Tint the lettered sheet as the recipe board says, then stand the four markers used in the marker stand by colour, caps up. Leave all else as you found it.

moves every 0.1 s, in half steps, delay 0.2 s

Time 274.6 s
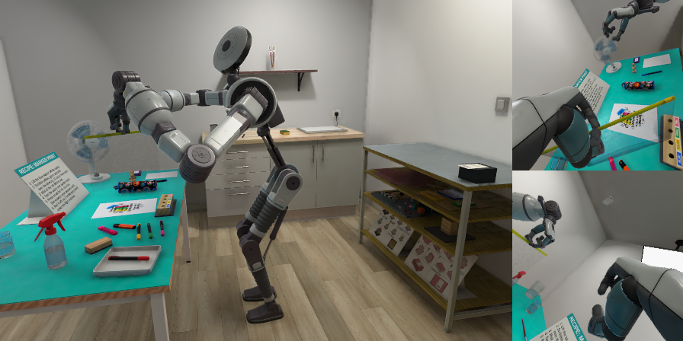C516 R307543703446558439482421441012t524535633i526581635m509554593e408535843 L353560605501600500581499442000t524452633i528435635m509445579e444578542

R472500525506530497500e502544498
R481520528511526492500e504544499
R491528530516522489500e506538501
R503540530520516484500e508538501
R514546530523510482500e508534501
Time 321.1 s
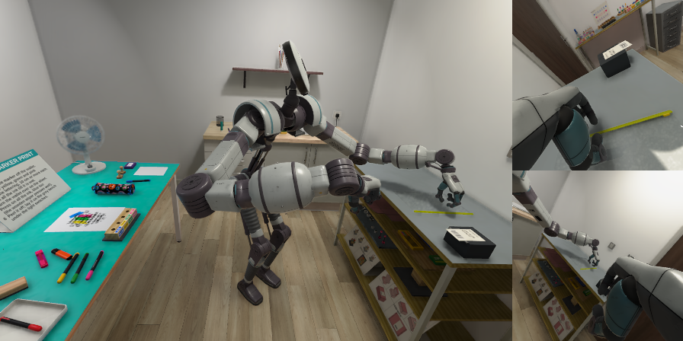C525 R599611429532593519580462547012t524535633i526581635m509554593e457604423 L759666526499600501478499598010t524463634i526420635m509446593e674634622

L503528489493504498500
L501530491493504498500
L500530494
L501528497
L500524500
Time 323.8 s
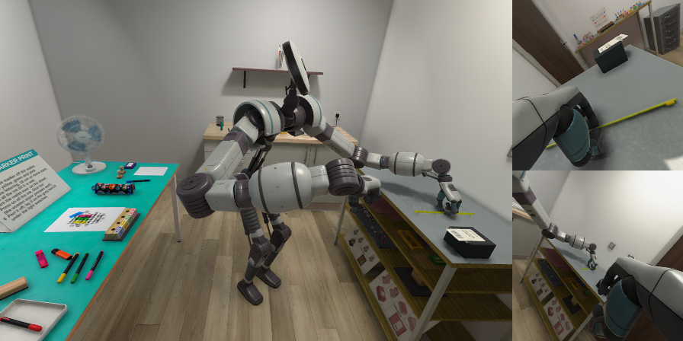C525 R599611429532593519580462547012t524535633i526581635m509554593e457604423 L759678523501600496481504598000t524450632i527428634m509446592e671639620

Li500504499m500500496
L500500500t501497499m500500496
L500498500t501496498i501505498m500500496
L502496499t501495498i501506497m500500496
L502492499t501494498m500500496
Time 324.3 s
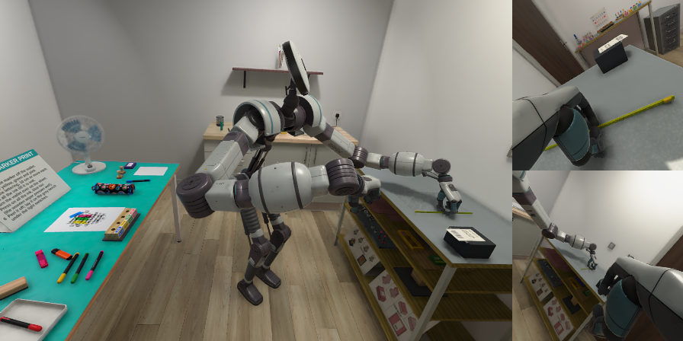C525 R599611429532593519580462547012t524535633i526581635m509554593e457604423 L759677523501600496481504598000t524448632i527430635m509446585e671639620

L499492498503500501500t501494497i501507497m500500497
L499496496508500499500m500499497
L499498492517500501500t501494497
L500496487527500499500t501493497m500499498
L501494485534500499500
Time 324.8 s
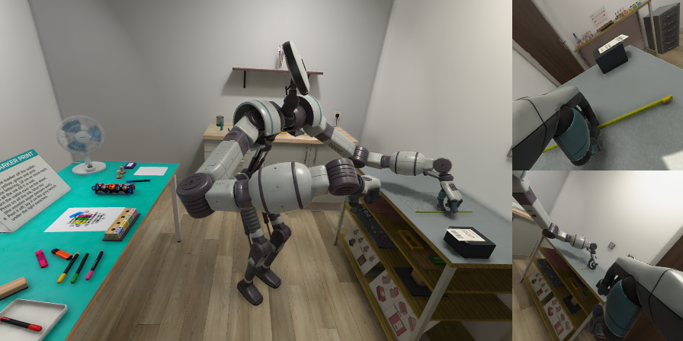C525 R599611429532593519580462547012t524535633i526581635m509554593e457604423 L759676523501600500481500598000t524448632i527430635m509445580e672637618

L499494484538500500500
L499494484538500500500
L499494484538500500500
L500496487534500499500
L501496489527500499500
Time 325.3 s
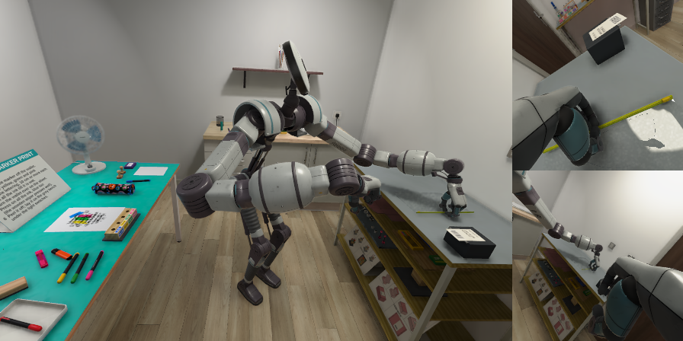C525 R599611429532593519580462547012t524535633i526581635m509554593e457604423 L759675520501594533481467593000t524448633i527430635m509444579e678628604

L500498494519500500500
hold
hold
hold
hold
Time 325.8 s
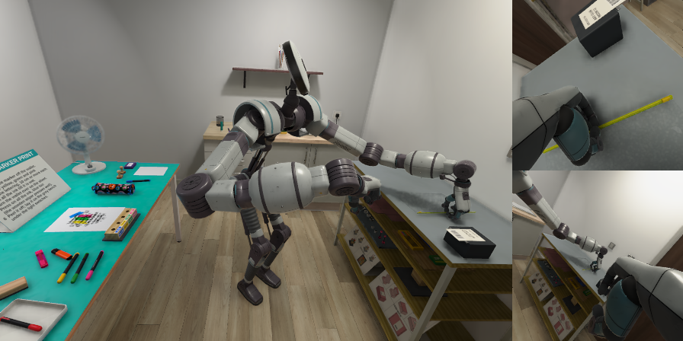C525 R599611428532593519580462547012t524535633i526581635m509554593e457604423 L759674519501589546481455587000t524448633i527430635m509444579e680624597

hold
Lt501496498i501504498
Lt500499500i500501500
Lt500501500i500499500
hold
Lt500502500i500499500
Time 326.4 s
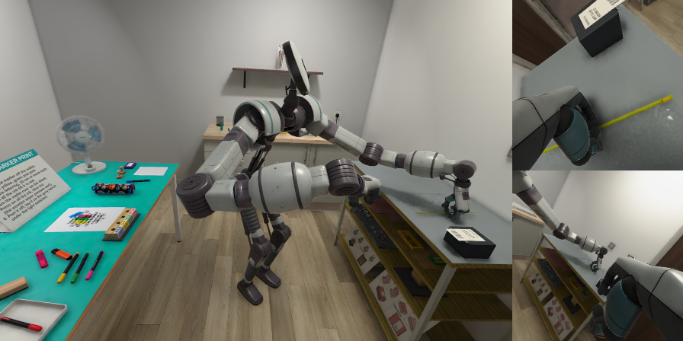C525 R599611429532593519580462547012t524535633i526581635m509554593e457604423 L759674519501589546481455587000t524449633i527430636m509444579e680624597

Li500499500
Lt500505500i499495500
Lt500510500i499492500m500501506
Lt500511500i499492499m500500507
L500500500t500508500i499493500m499499509
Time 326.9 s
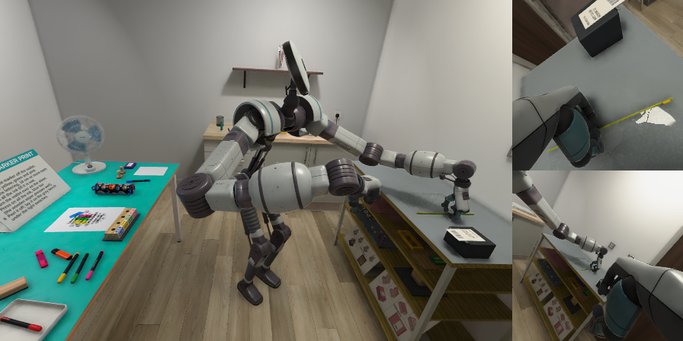C525 R599611429532593519580462547012t524535633i526581635m509554593e457604423 L759674519501589546481455587000t524455633i527425635m509445580e680624597

Li499494500m499500507
Lt500502500m500501506
Li499496501m500501504
hold
hold
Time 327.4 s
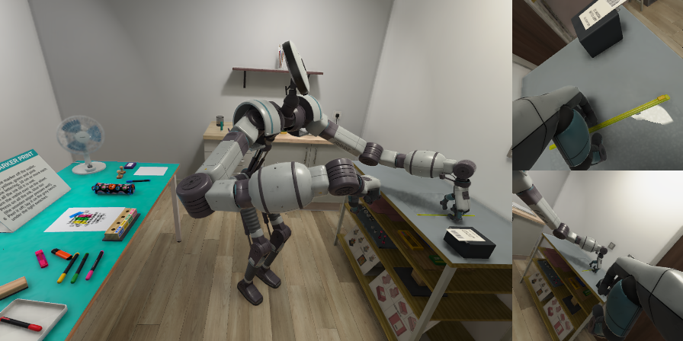C525 R599611429532593519580462547012t524535633i526581635m509554593e457604423 L759674519501589546481455587011t524463633i526419635m508446592e680624597

Lm500500501
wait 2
Li500498501
L500502500
L499498498i500499501
L501492496500500500500
L500482494496500499500
L500470494489500499500i500502500
L501462496481500500500i500503499
L499456498475500500500
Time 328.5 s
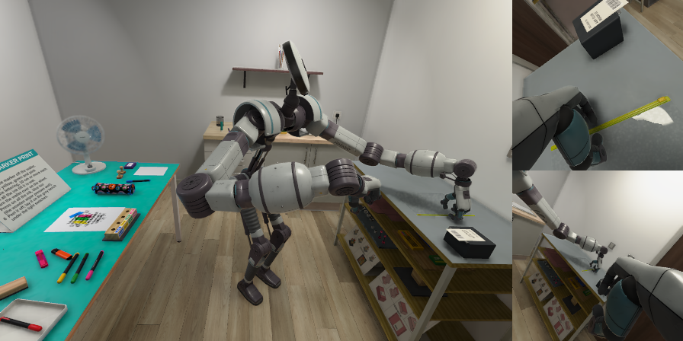C525 R599611428532593519580462547012t524535633i526581635m509554593e457604423 L759670518502590543481458589011t524463633i526418636m508446593e680624598

L501452502468500500500e497506549
L501450504465500501500
L501448504463500502500
L499454503465500501500
L501458502468500500500
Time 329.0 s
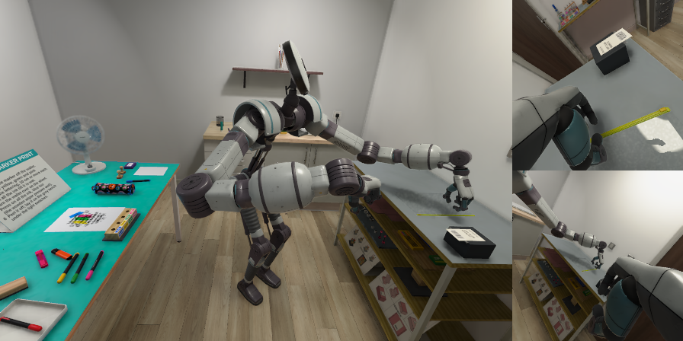C525 R599610429532593519580462547012t524535633i526581635m509554593e457604423 L759659517502598519481482596010t524463633i526420635m508446593e679626609

L501468502475500500500
L501478502482500502500
L501490502490500501500
L500496500
hold
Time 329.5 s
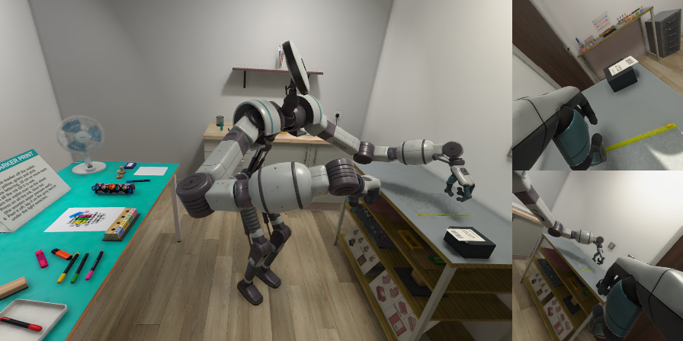C525 R599611429532593519580462547012t524535633i526581635m509554593e457604423 L759650517501600496481504598010t524463633i526420635m508446593e677629615

hold
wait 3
Lt501503505i500498504m500500504
Lt501515515i499483516m499495523
Lt501529520i501465520m498469551
Lt501540514i504461513m500441554
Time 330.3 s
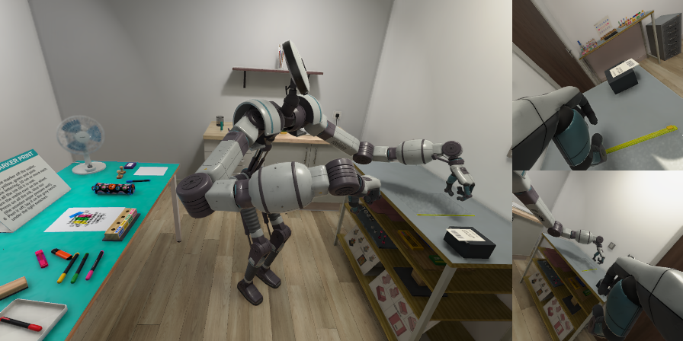C525 R599611429532593519580462547012t524535633i526581635m509554593e457604423 L759650517501600496481505598013t524465636i526418638m508446596e677629615

Lt497535504i506474503m502432534
Li507488499m502460510
Lt497509498i505494498m501478500
hold
hold
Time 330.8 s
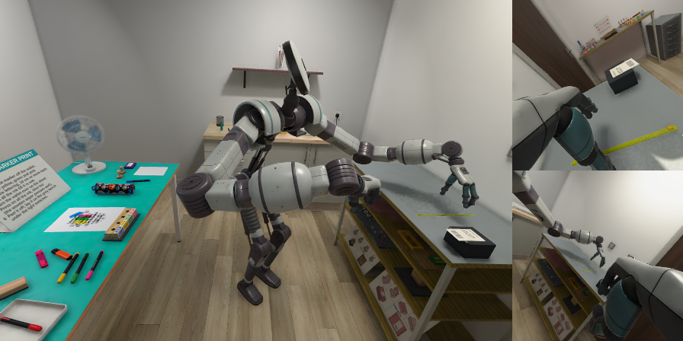C525 R599611429532593519580462547012t524535633i526581635m509554593e457604423 L759650517501600496481505598116t522512652i532374655m509377655e677629615

R506506504500502500500 L496496508500496500500t500499500i500498499m500502500
R513514513500506500500 L489490518500492500500t500496501i500501499m500507500
R523530526502510499500 L477482539500486500500t500493501i500504499m500510500
R533542537501514497500 L468472557501482502500t500491501i501505498m500511500
R545554546501520497500 L459462575501476502500t500489500m500511500
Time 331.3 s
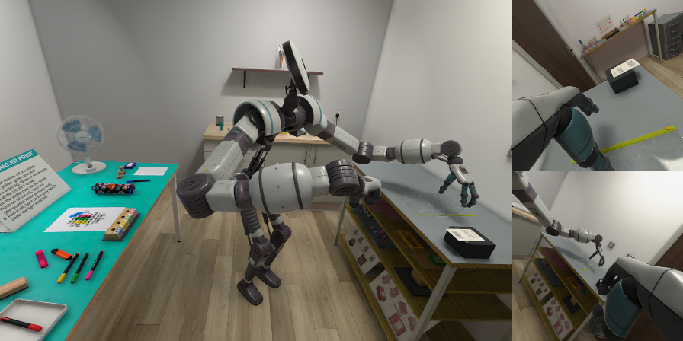C525 R601614431533593519582462544012t524535633i526581635m509554593e457605423 L757648520501600496476504597111t522509653i533379656m509377654e676630621

R551560553501524496500 L454458583501472502500t500489500i500505499m500511500
R555568558501524496500 L449458587501470502500t500489500i500507500m500510500
R557568559501524496500 L449462587501468502500t500490500i500510500m500510500
R557568557501526496500 L449470588503468501500t500489500i500511500m501511500
R557570557501526496500 L448480591503468503500t500489500i500511500m501511500
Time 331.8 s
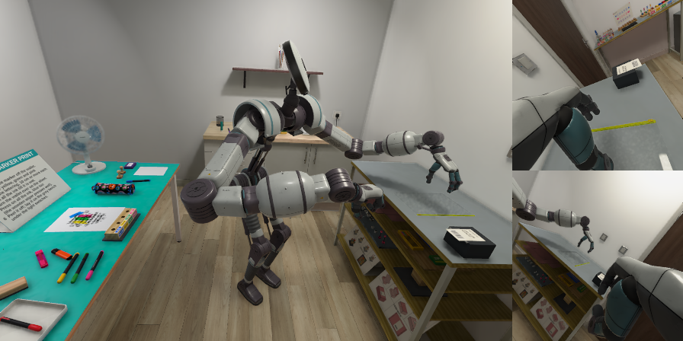C525 R614628442538592514587460528012t524535633i526581635m509554593e462613424 L746639540502600496455504589083t522494653i534389655m509392654e668630647

R557566557501526496500 L448490591501468504500t500490500i500511500m500511500e449508582
R557566557501524496500 L447498589501468504500t500490500i500511500m500511500e442526568
R558566555501524496500 L446506592503468503500t500491500i500511500m500511500e437528563
R559568556501526496500 L447506593503468501500t500491500i500511500m500511500e433526560
R559568558501526496500 L445506596503466503500t500491500i500511500m500510500e430530555
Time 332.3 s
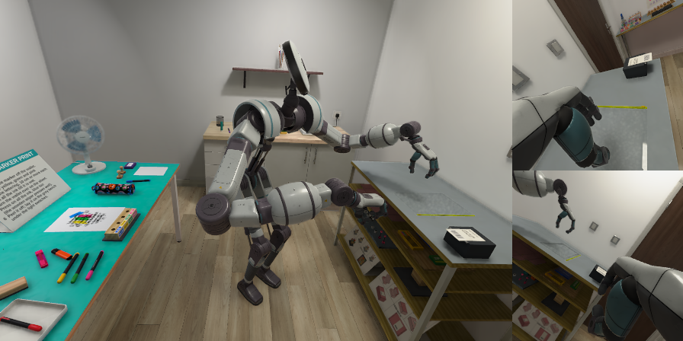C525 R630648458543590506590457506012t524535633i526581635m509554593e474632430 L731635566501600498428503570047t522477653i534408655m509412655e655632669

R557568557499526498500 L445508596503466503500t500490500i500510500m500505500e430534544
R552560550499524498500 L452504585503470503500t500491500i500505500m500503500
R544552542499522498500 L459506573503474503500t500496500i500503500
R531536530499516498500 L471504554503482503500t500497500
R518524517497510499500 L482504535503488501500t500496499i500504499m500503499
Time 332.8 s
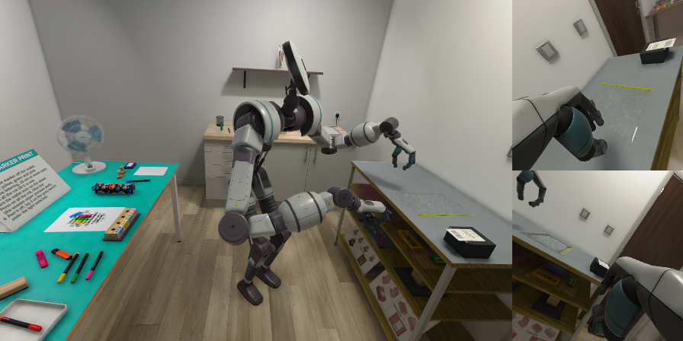C525 R644663470545589499589455488012t524535633i526581635m509554593e489659449 L719636587501600498413502549024t522465653i534420655m509421655e637641680

R509512508 L492504515503494501500t500499500i500501500m500501500
R504506501 L497504505t500499500
hold
Lm500499500
hold
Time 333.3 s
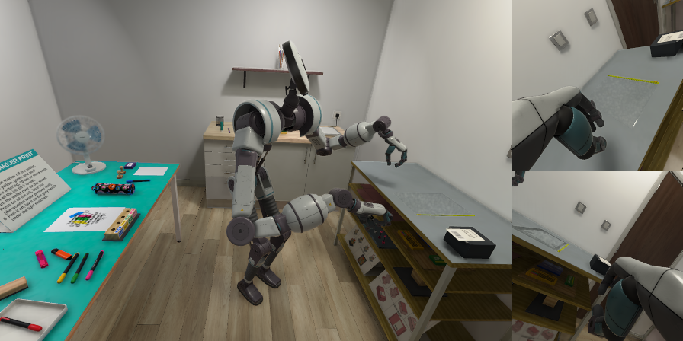C525 R647667473546589496587454483012t524535633i526581635m509554593e492664454 L715637594500600500409501542020t522462653i534422655m509422654e633643681

Rt512506502i499511506m499500505
Rt541525500i499539511m498511534
Rt557547488i503568503m497560561
Rt547564470i511574484m498615539
Rt514567458i510550478m500615500
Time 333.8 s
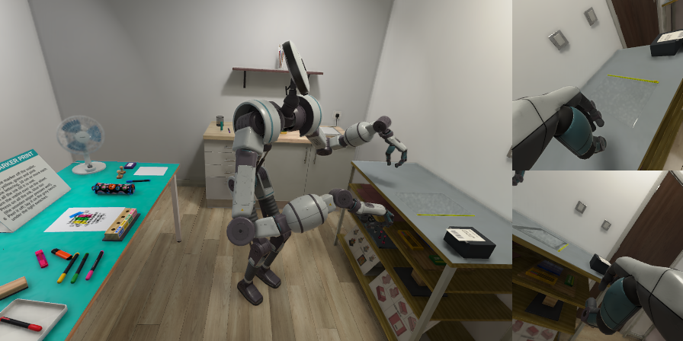C525 R647667473546589496587454483017t564557635i525621647m507567633e492664454 L716637594500600500409500542020t522462653i534422655m509422654e633643681

Rt490550465i508522485m501571475
Rt485526482i504510491m501524483
Rt490509495i502506494m500511490
Rt495503500i501506495m500507493
Rt497501501 B500500498
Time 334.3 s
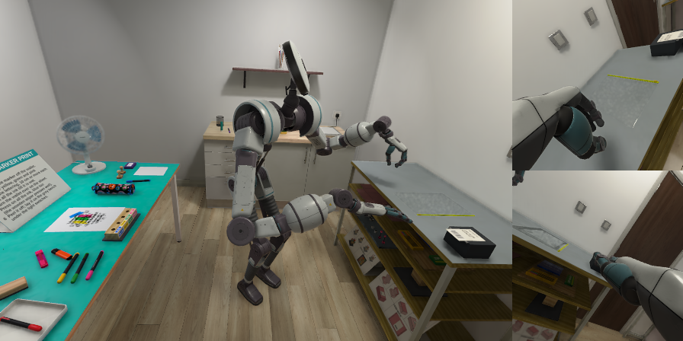C525 R647667473546589496587454483032t576627591i537674623m506685631e492664454 L716637594500600500409500542020t522462653i534422655m509422654e633643681

Rt500500499 B501499494
Rt500500501i500501499 B502499489
Ri501502497 B502499485
Rt499500501 B502499480
B503499475
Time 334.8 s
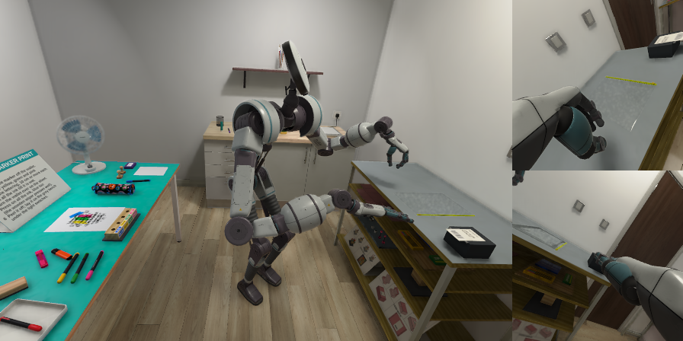C525 R644667469545589494587454480036t574627592i537678619m506689626e489664455 L716637588500600500411500545020t522462653i534422655m509422654e636643677

B504498471
Ri500502498 B504498467
B505497463
Ri500502497 B505497458
Ri500501499 B505497454
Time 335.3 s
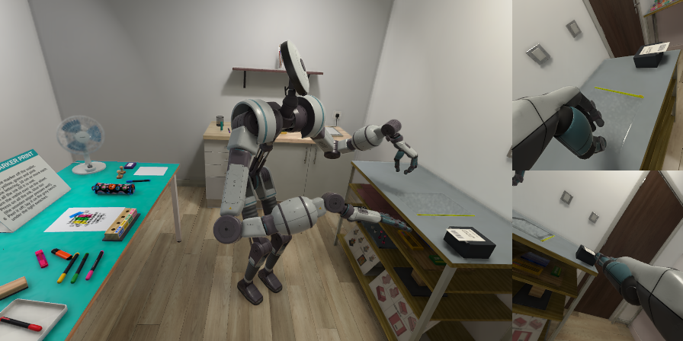C525 R630667453544589489584454470036t574628592i538679618m506689626e476664457 L716637561500600500417500556020t522462653i534422655m509422654e647643662

Ri500499501 B506497450
B507497446
B507497442
B507496439
B508495436
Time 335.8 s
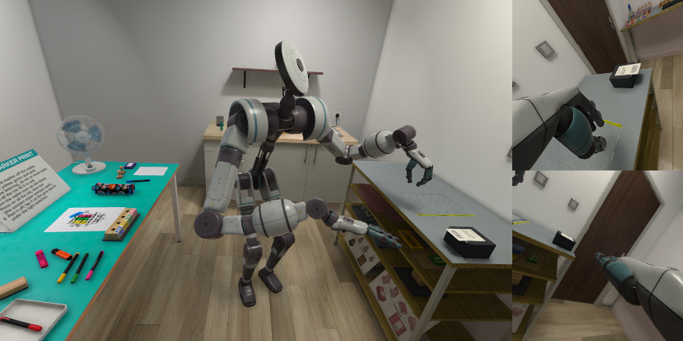C525 R608667433542589481577454456036t574628592i538678619m506689626e454664465 L711637525500600500428500569020t522462653i534422655m509422654e661643634

B508495433
B508496429
B509495426
R501500502 B510495424
B510495422
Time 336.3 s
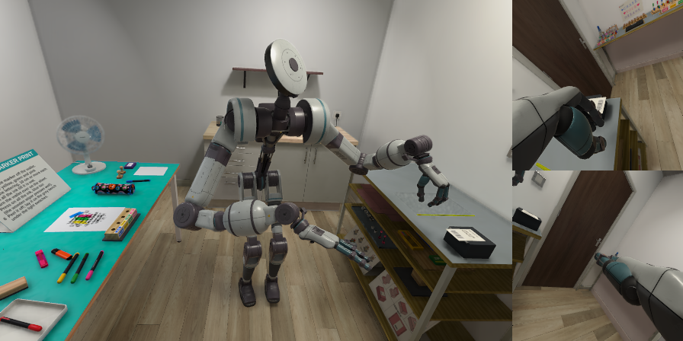C525 R565667410535589470562454436036t574628592i538678619m506689626e429664481 L690637470500600500450500586020t522462653i534422655m509422654e672643593

B509495419
B509494417
B510494416
B511494414
B511494413
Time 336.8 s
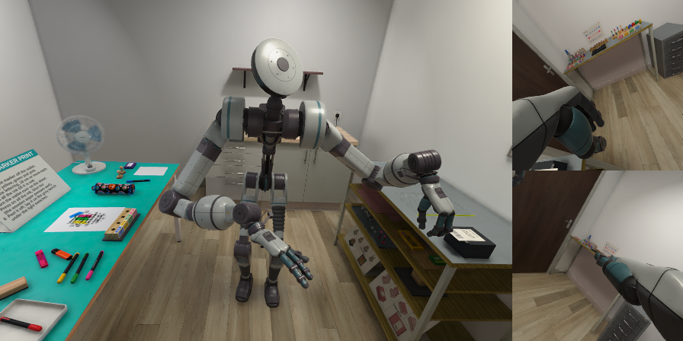C525 R520667400526589462543454422036t574628592i538678619m506689626e405664507 L656637425500600500474500597020t522462653i534422655m509422654e670643544

B510494411
B510494411
B511494410
B511494410
B511494409
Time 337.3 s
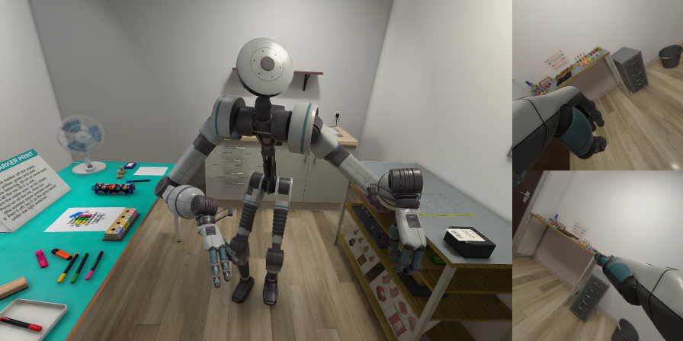C525 R464667404513589456515454412036t574628592i538678619m506689626e389664542 L601637384500600500507500600020t522462653i534422655m509422654e652643492

B511494410
B511494410
B510494411
B510494411
B510494413
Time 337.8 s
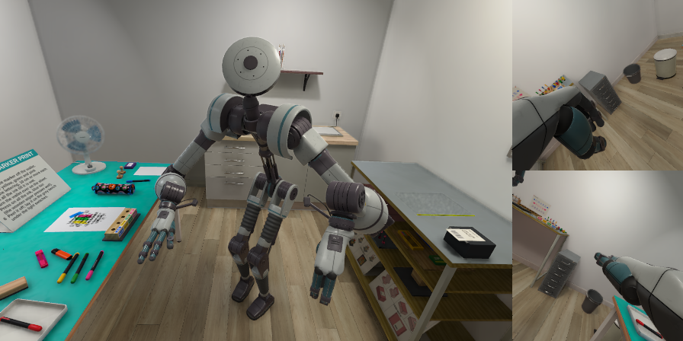C525 R406667430496589454483455413036t574628592i538678619m506689626e386664582 L527637362500600500542500591020t522462653i534422655m509422654e618643449

B511494414
B510494416
B510494417
B510495419
B510495422
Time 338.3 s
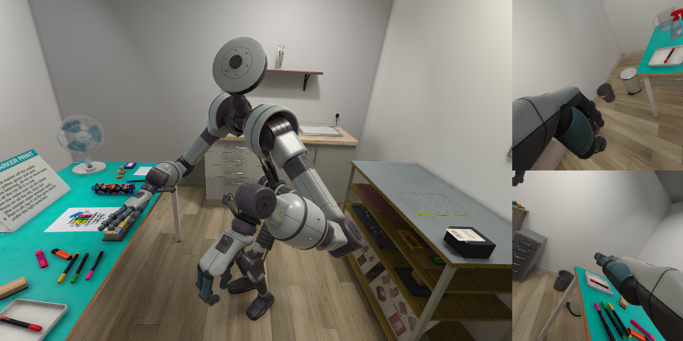C525 R370667463484589457460455421036t574628592i538678619m506689626e394664618 L468637365500600500565500576020t522462653i534422655m509421654e574643420

B509495424
B508495427
B508495429
B508496433
B508496436
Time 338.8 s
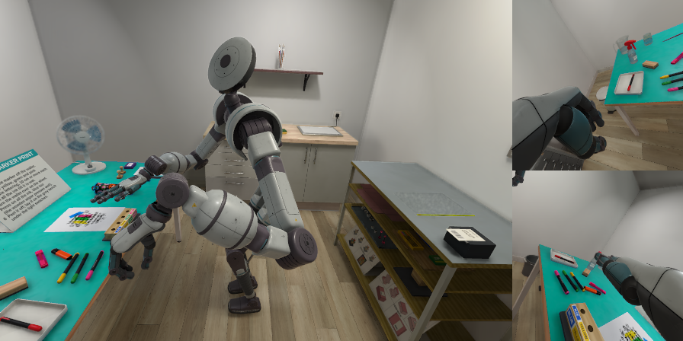C525 R346667504473589463439454435036t574628592i538678619m506689626e411664647 L412637383500600500584500555020t522462653i534422655m509421654e530643407

B508496439
B507496442
B506497446
B506497450
B506497454
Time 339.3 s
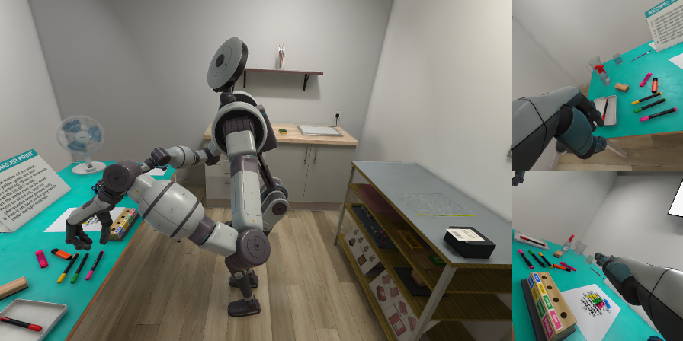C525 R334667544465589471426454451036t574628592i538678619m506689626e429664665 L370637410500600500594500534020t522462653i534422655m509421654e493643405

B505497459
B505498463
B504498467
B503498471
B503498476
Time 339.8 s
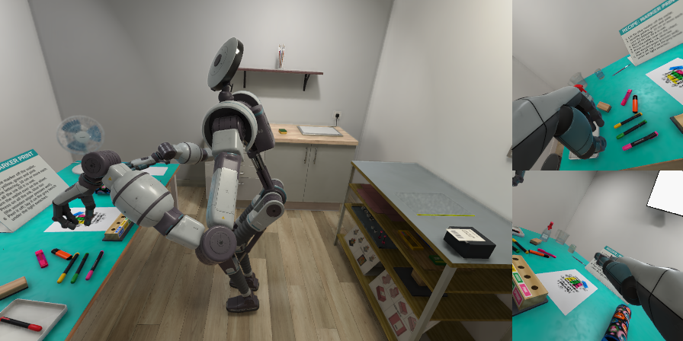C525 R331667566461589476420454461036t574628592i538678619m506689626e444664676 L350637429500600500598500521020t522462653i534422655m509421654e468643409

B503499480
B502499485
B501500489
B501500494
hold
